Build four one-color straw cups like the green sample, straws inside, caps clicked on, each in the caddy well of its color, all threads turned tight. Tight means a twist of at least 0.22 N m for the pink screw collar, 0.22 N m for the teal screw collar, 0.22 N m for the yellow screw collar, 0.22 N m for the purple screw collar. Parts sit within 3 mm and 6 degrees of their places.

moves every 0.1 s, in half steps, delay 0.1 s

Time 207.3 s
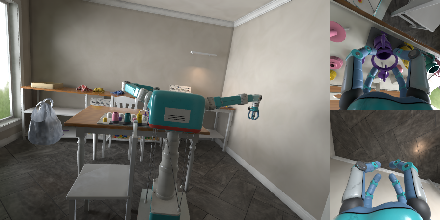C511 R735580680500600500532501595031t500478623i522500623m500522623r478500623e679531635 L482592680487599491479489403053t500533623i533500622m500466622r467500623e417535676

L501514497
L499502498
hold
hold
hold
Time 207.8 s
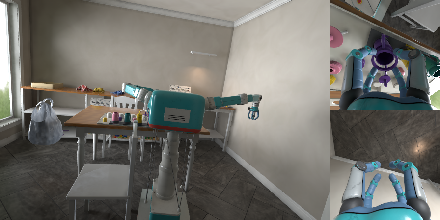C511 R735580680500600499532501595031t500478623i522500623m500522623r478500623e679531636 L483595679487599491479488403053t500533623i533500622m500466622r467500623e417538677

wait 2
L498502501
L496508501
L496510500
L497508499
L497504497
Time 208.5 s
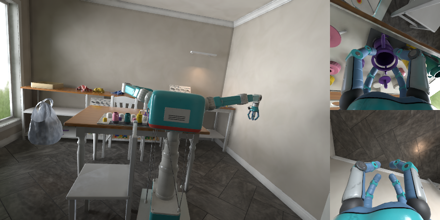C511 R735580680500600499532501595031t500478623i522500623m500522623r478500623e678531636 L482597680487599491479488403053t500533623i533500622m500466622r467500623e417539677

L494502496502500499500
L494500496506500493500
L496500495509502486500
L499502496511500483500
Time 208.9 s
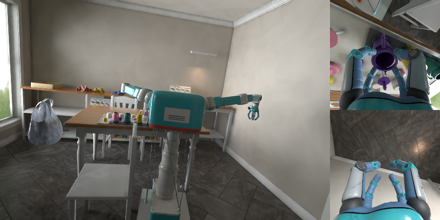C511 R735580680500600499532501595031t500478623i522500623m500522623r478500623e678531636 L481598679489599493478491403053t500533623i533500622m500466622r467500623e415540675

L499502498511500485500
L499498498507500491500
hold
hold
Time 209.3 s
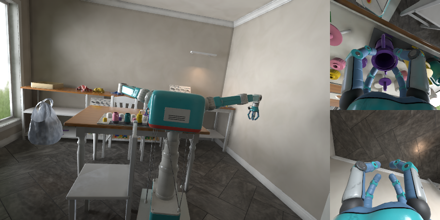C511 R735580680500600499532501595031t500478623i522500623m500522623r478500623e678531636 L481599679500600500478500403053t500533623i533500622m500466622r467500623e409541670

hold
L500508500
L502518499
L502520499
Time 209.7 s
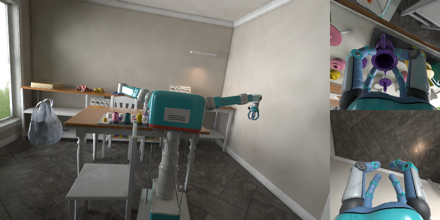C511 R735580680500600499532501595031t500478623i522500623m500522623r478500623e678531636 L481600679500600500478500402053t500533623i533500622m500466622r467500623e409541670

L500516500
hold
L501500497
hold
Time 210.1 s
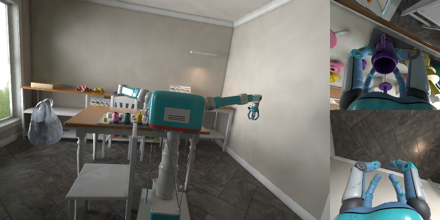C511 R735580680500600499532501595031t500478623i522500623m500522623r478500623e679531636 L481603679500600500478500402053t500533623i533500622m500466622r467500623e409543670

hold
Lt500483494i476500491m500525491r524500491
Lt500494498i491500498m500509498r509500498
Lt500501500i501500500m500499500r499500500
Lt500502500i502500500m500498500r498500500
Lt500503500i503500500m500497500r497500500
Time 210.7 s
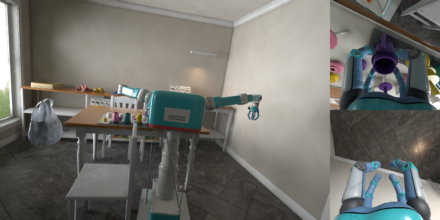C511 R735580680500600499532501595031t500478623i522500623m500522623r478500623e679531636 L481603679500600500478500403057t500535623i535500623m500464623r464500623e410544671

Lt500504500i503500500m500497500r497500500
Lt500509500i508500500m500492500r492500500
Lm500493500
hold
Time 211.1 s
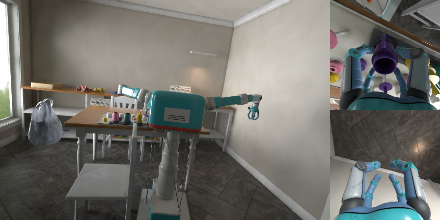C511 R735580680500600499532501595031t500478623i522500623m500522623r478500623e679531636 L481603679500600500478500402068t500541623i540500623m500460623r460500623e410544671

hold
hold
hold
L498480501t500496500i496500500m500504500r504500500
L496458506t500488500i488500500m500512500r512500500
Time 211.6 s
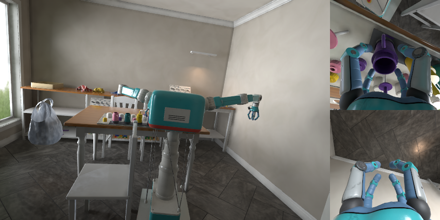C511 R735580680500600499532501595031t500478623i522500623m500522623r478500623e679531636 L481602679500600500478500402074t500544623i543500623m500456623r457500623e409543670

L486438520
L474430538t500488500i488500500m500512500r512500500
L458446564t500489500i489500500m500511500r512500500
L448470581t500490500i489500500m500511500r511500500
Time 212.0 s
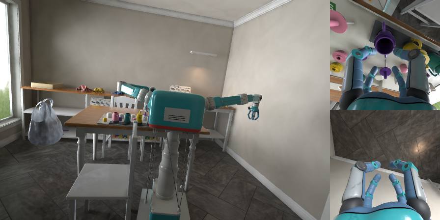C511 R735580680500600500532501595031t500478623i522500623m500522623r478500623e679531636 L477590686500600500478500403050t500531623i532500623m500468623r468500623e407537668

L449490578500498500500t500495499i492500498m500508498r508500498
L456502564t500498500i498500500m500502500r502500500e495502493
L472510543t500497499i495500498m500505498r506500498e497502497
L483512524t500488496i484500494m500516494r516500494
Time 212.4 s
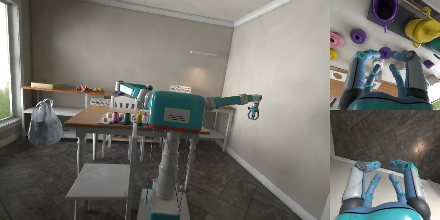C511 R735580680500600499532501595031t500478623i522500623m500522623r478500623e678531636 L467590703500600499479499402034t500524622i523500622m500476622r477500622e405536664

L493506509t500499500i498500500m500502500r502500500
Lt500492497i489500496m500511496r511500495
Lt500505503i508500504m500493504r492500504
Li506500503
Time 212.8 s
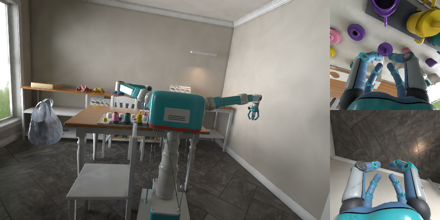C511 R735580680500600500532501595031t500478623i522500623m500522623r478500623e678531636 L466591704500600500479500402018t500517620i515500620m500485620r486500619e405536664

hold
hold
hold
L500514500
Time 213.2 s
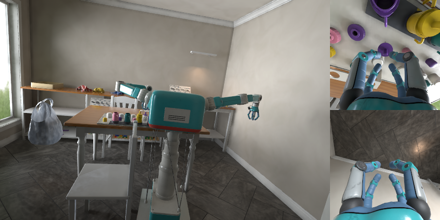C511 R735580680500600499532501595031t500478623i522500623m500522623r478500623e678531636 L466591704500600500479500402030t500522623i521500623m500479623r478500623e405536664

L499528498
L499534498
L499534498
L499532498
